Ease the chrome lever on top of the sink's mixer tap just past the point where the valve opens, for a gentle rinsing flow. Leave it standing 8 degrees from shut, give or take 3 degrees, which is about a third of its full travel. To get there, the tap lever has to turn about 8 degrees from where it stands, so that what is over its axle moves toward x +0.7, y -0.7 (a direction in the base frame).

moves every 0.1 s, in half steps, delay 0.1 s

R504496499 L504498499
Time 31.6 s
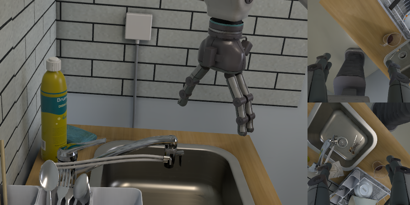C524 R534587444500600500573500431126t500425646i512574647m488574647e579521527 L585565357500600500427500568126t500575645i512426647m488426647e672522323

R493496507500508500500t500506500i500494500m500494500
R478498515500522500500t500512500i500489500m500489500
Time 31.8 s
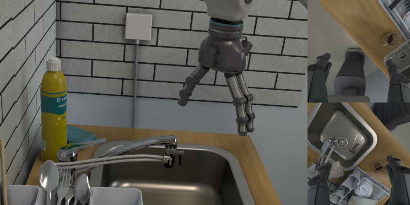C524 R534587444500600500572500431126t500425646i512573647m488574647e579521527 L585565357500600500427500568126t500575645i512426647m488426647e672522323

R461498526500530500500t500511500i500489500m500489500
R448500534500530500500t500509499i500490499m500490499
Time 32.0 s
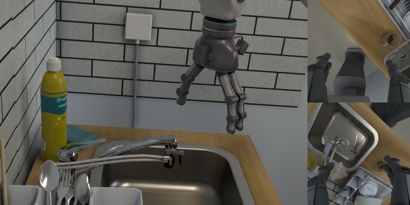C524 R530587447500600500565500424114t500434646i512565647m488565647e579521527 L585565357500600500427500568126t500575645i512426647m488426647e672522323

R437502539500530502500t500507500i500489500m500489500
R428504545500532502500t500506500i500489500m500489500
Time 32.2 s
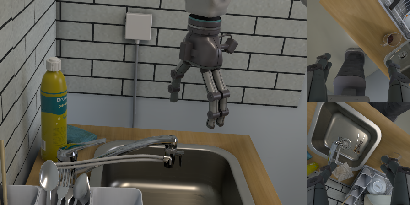C524 R524587450501600500556500417103t500439646i512559647m488559647e579520527 L585565357500600500427500568126t500575645i512426647m488426647e672522323

R426508547500532500500t500506500i500488500m500488500
R424512547500532500500t500506500i500496500m500496500
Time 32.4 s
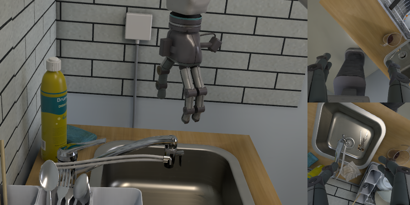C524 R515588455500600500545500411093t500442646i512553647m488553647e578521526 L585565357500600500427500568126t500575645i512426647m488426647e672522323

R424516547500530502500t500507500i500496500m500496500
R426522547500530502500t500508500i500497500m500497500
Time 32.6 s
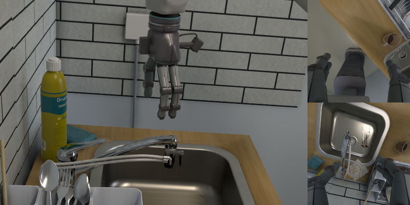C524 R506590460501600500534499406085t500446646i512549647m488549647e576522525 L585565357500600500427500568126t500575645i512426647m488426647e672522323

R430528544500530502500t500503501i500493500m500493500 L504496501
R431534542500530502500t500499500i500498500m500498500
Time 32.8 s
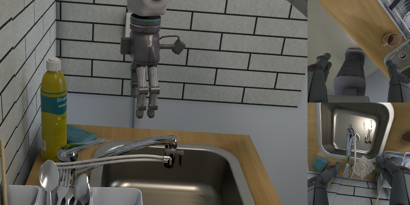C524 R497593465501600500523499403079t500451646i512547647m488547647e573524523 L585565357500600500427500568126t500575645i512426647m488426647e672522323

R437538539500532502500t500502500
R450538533500532502500t500509499i500494500m500494500
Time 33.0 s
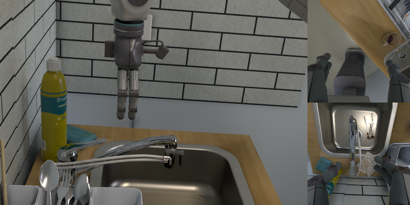C524 R489598470501600499511499401077t500450646i512545647m488545647e569526521 L585565357500600500427500568126t500575645i512426647m488426647e672522323

R463536525500524502500t500502499i500501500m500501500
R476528516t500500499
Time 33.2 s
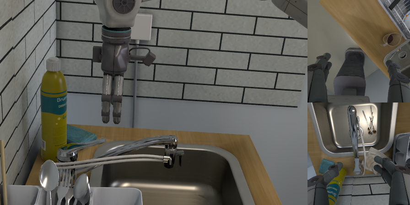C524 R484603473500600499499499400071t500455646i512543647m488543647e566529520 L585565357500600500427500568126t500575645i512426647m488426647e672522323

R489516510
R499504504t500499500
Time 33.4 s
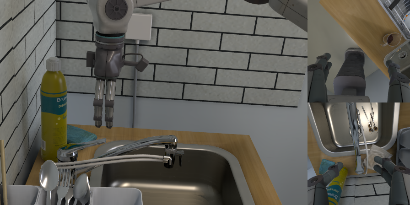C524 R481606475500600500497500400074t500453645i512545647m488545647e564531519 L585565357500600500427500568126t500575645i512426647m488426647e672522323

hold
hold
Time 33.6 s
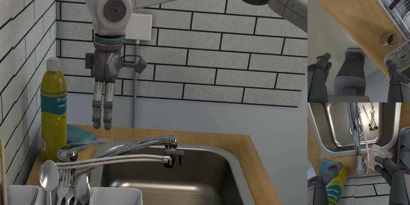C524 R481606475500600500497500400075t500453645i512545647m488545647e564532519 L585565357500600500427500568126t500575645i512426647m488426647e672522323

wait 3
R506494499
R508492499
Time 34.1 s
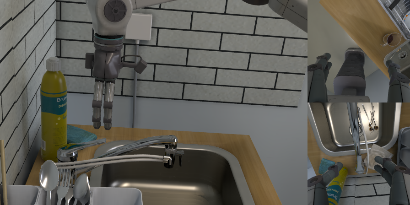C524 R481606475500600500497500400075t500453645i512545647m488545647e564532519 L585565357500600500427500568126t500575645i512426647m488426647e672522323

hold
hold
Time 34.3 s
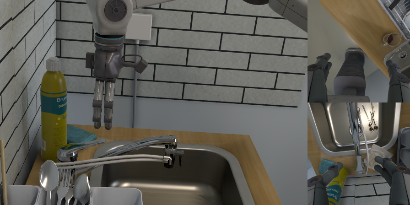C524 R481606475500600500497500400075t500453645i512545647m488545647e564531519 L585565357500600500427500568126t500575645i512426647m488426647e672522323

R504496501
hold
R502500502t500504500i500496500m500496500
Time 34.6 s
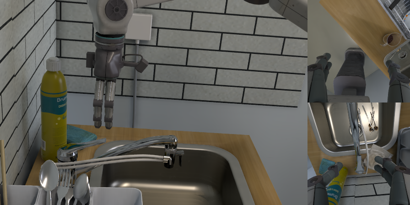C524 R481606475500600500497500400075t500453645i512545647m488545647e564531519 L585565357500600500427500568126t500575645i512426647m488426647e672522323

R498514500502502500500t500510500i500491500m500491500
R494528501t500512500i500488500m500488500
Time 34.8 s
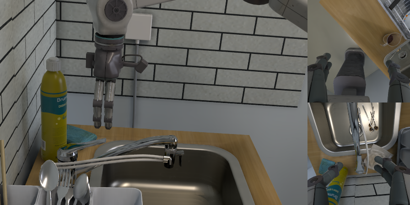C524 R481606475500600500497500400072t500454645i512544647m488544647e564532519 L585565357500600500427500568126t500575645i512426647m488426647e672522323

R492542501500502500500t500512500i500488500m500488500e481532495
R494548501t500512500i500488500m500488500
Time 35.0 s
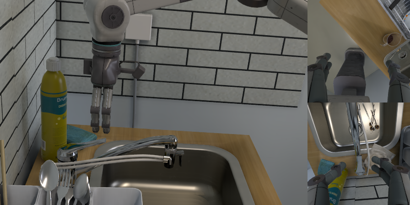C524 R480611475500600500496500400057t500462645i512537647m488537647e563533518 L585565357500600500427500568126t500575645i512426647m488426647e672522323

R498544500t500508500i500493500m500493500
R500532500t500504499i500496499m500496499
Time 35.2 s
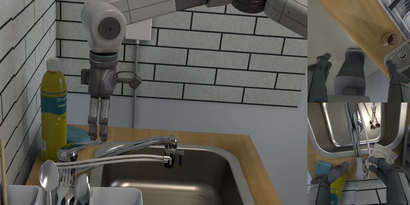C524 R479617475501600500496500400044t500469645i512530647m488530647e561537518 L585565357500600500427500568126t500575645i512426647m488426647e672522323

R502522502t500502500i500497500m500497500
R504518501i500498500m500498500
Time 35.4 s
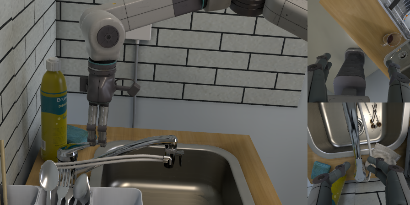C524 R478620475500600500496500400039t500472645i512528646m488528646e560538517 L585565357500600500427500568126t500575645i512426647m488426647e672522323

R504514501t500505499i500496499m500496499
R504508501t500502500i500497500m500497500
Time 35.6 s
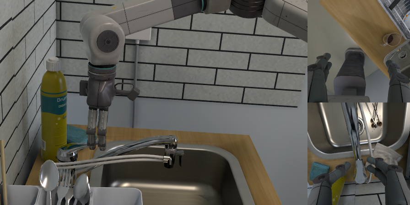C524 R478622475500600500496500400037t500472645i512527647m488527647e560540517 L585565357500600500427500568126t500575645i512426647m488426647e672522323

R504502501t500502500
Rt500499501i500501501m500501501
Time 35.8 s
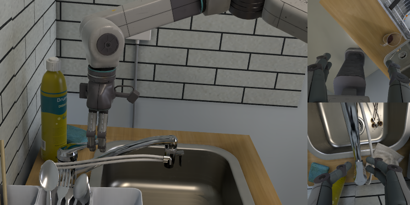C524 R478624475500600500496500400033t500475645i512525646m488525646e559540517 L585565357500600500427500568126t500575645i512426647m488426647e672522323

Rt500504500i500496500m500496500
Rt500504500i500495500m500495500
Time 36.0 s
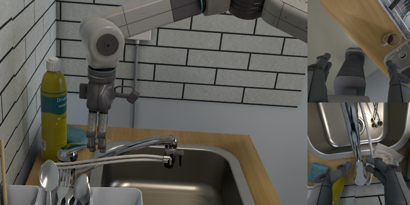C524 R478624475500600500496500400033t500474645i512525647m488525647e559540517 L585565357500600500427500568126t500575645i512426647m488426647e672522323

Rt500505500
Rt500504500i500495500m500495500
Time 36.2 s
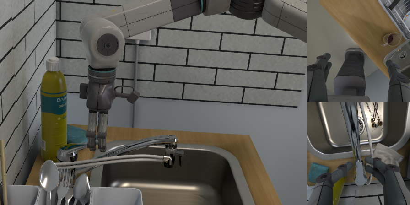C524 R478624475500600500496500400026t500477645i512521647m488521647e559540517 L585565357500600500427500568126t500575645i512426647m488426647e672522323

Rt500504500i500495500m500495500
Rt500504500i500495500m500495500
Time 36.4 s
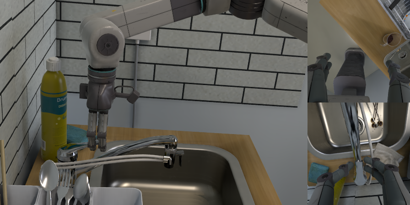C524 R478624475500600500496500400022t500480645i512519647m488519647e559540517 L585565357500600500427500568126t500575645i512426647m488426647e672522323

Rt500504500i500495500m500495500
Rt500504500i500495500m500500499
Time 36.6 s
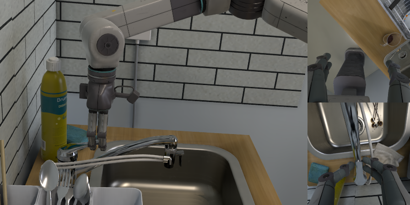C524 R478624475500600500496500400017t500482645i512516647m488517647e559540517 L585565357500600500427500568126t500575645i512426647m488426647e672522323

Rt500504500i500495500m500500499
Rt500499500i500495500
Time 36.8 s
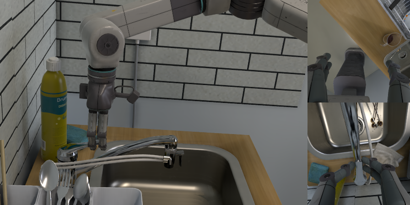C524 R478624475500600500496500400014t500484645i512513647m488517647e559540517 L585565357500600500427500568126t500575645i512426647m488426647e672522323

Rt500501500i500499500m500498500
Rt500504498i500497498m500495499
Rt500509497i500494497m500493498
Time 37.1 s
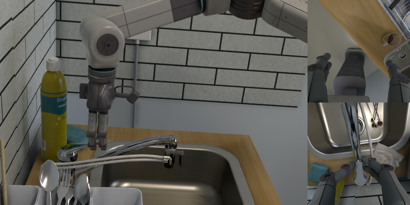C524 R478624475500600500496500400013t500484645i512512647m488517647e559540517 L585565357500600500427500568126t500575645i512426647m488426647e672522323

Rt500510496i500493496m500492497
Ri500493497
hold
Rm500492498
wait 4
R504492501
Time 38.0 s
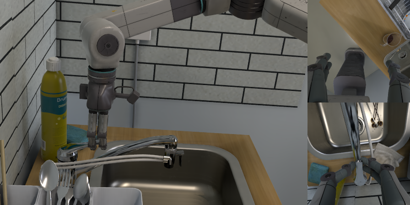C524 R478624475500600500496500400010t500486645i512511646m488516647e559540517 L585565357500600500427500568126t500575645i512426647m488426647e672522323

hold
hold
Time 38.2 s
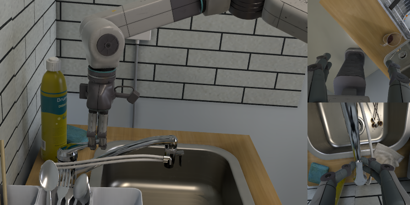C524 R478624475500600500496500400010t500486645i512511646m488516647e559540517 L585565357500600500427500568126t500575645i512426647m488426647e672522323

R504490501
R502488502
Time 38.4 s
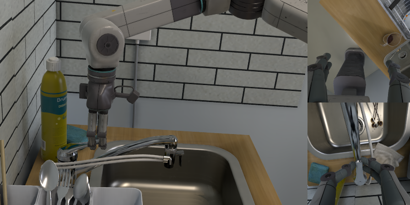C524 R478624475500600500496500400010t500486645i512511646m488516647e559540517 L585565357500600500427500568126t500575645i512426647m488426647e672522323

R502488502
R502488500
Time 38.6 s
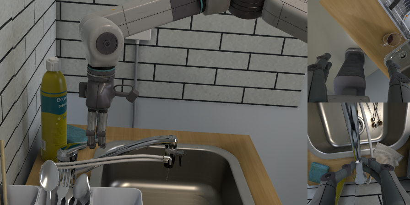C524 R478623475500600500496500400010t500486645i512511646m488516647e559540517 L585565357500600500427500568126t500575645i512426647m488426647e672522323

R500486500i500494498m500491496
R500488502
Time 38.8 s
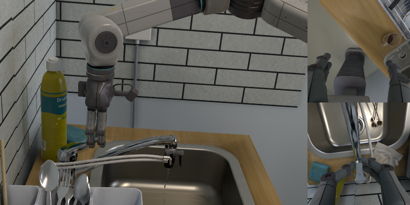C524 R477622475500600500496500400010t500486645i512510646m488516647e559540517 L585565357500600500427500568126t500575645i512426647m488426647e672522323

R502490502
hold
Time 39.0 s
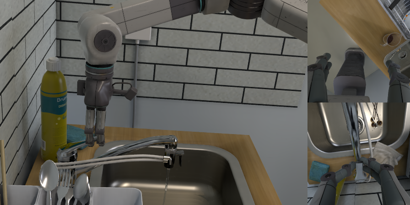C524 R477622475500600500496500400010t500486645i512510646m488516646e559540517 L585565357500600500427500568126t500575645i512426647m488426647e672522323

Ri500496499
hold
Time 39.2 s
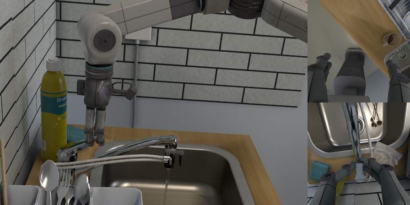C524 R477622475500600500496500400010t500486645i512510646m488516646e559540517 L585565357500600500427500568126t500575645i512426647m488426647e672522323

hold
hold
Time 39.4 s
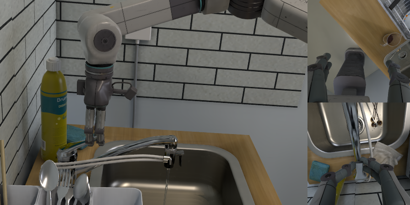C524 R477622475500600500496500400010t500486645i512510646m488516646e559540517 L585565357500600500427500568126t500575645i512426647m488426647e672522323

hold
hold
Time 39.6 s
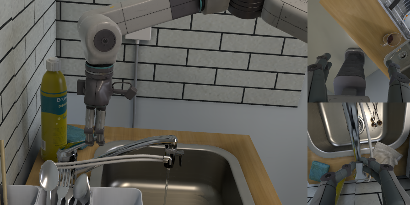C524 R477622475500600500496500400010t500486645i512510646m488516646e559540517 L585565357500600500427500568126t500575645i512426647m488426647e672522323

Rt500505498i500498499m500494498
Rt500501500i500499500m500499500
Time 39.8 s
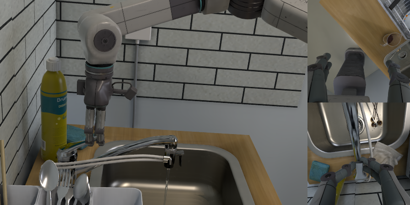C524 R477622475500600500496500400010t500486645i512510646m488516646e559540517 L585565357500600500427500568126t500575645i512426647m488426647e672522323

Rt500499500i500501500m500501500
Rt500498500i500502500m500502500
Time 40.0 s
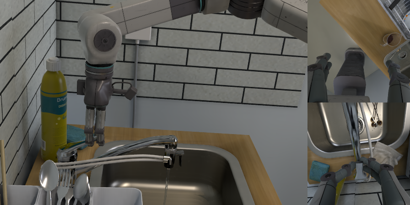C524 R477621475500600500496500400011t500485645i512511647m488517647e559540517 L585565357500600500427500568126t500575645i512426647m488426647e672522323

Rt500498500i500502500m500502500
Rt500498500i500503500m500503500
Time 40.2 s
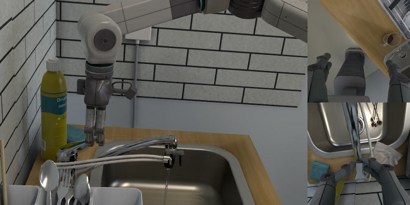C524 R477621475500600500496500400014t500484645i512512647m488518647e559540517 L585565357500600500427500568126t500575645i512426647m488426647e672522323

Rt500495500i500509500m500504500
Ri500509500m500502500
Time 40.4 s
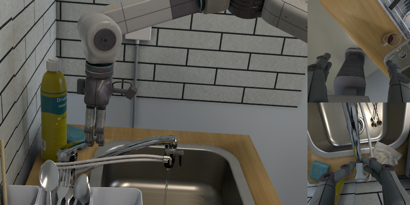C524 R477621475500600500496500400016t500483645i512514647m488520647e559540517 L585565357500600500427500568126t500575645i512426647m488426647e672522323

Rt500496500i500506500
hold
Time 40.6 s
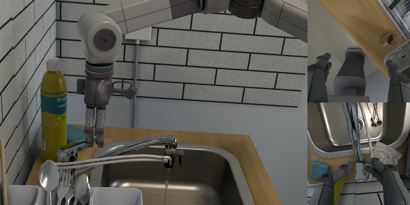C524 R477621475500600500496500400024t500480645i512520647m488521647e559540517 L585565357500600500427500568126t500575645i512426647m488426647e672522323

R506492501t500495500i500504500m500503500
R506480501t500490500i500509500m500509500
